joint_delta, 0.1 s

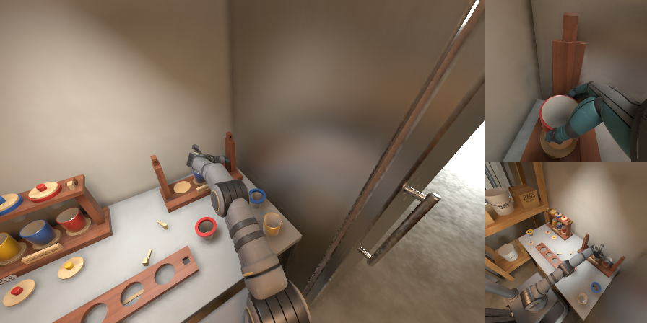R joints 11 66 13 46 109 -57 -33, 710 -187 110, 62 -17 -76, -25 -97 1, 63, tips 13 2 105, 20 78 105, 5 77 105. Torso joints 586. Base. Camera 13 112 710, 66 -42 -62, -54 -84 0

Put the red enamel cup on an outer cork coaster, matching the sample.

R499507499498498502505485t501513500i500491500m500494500 B500500500
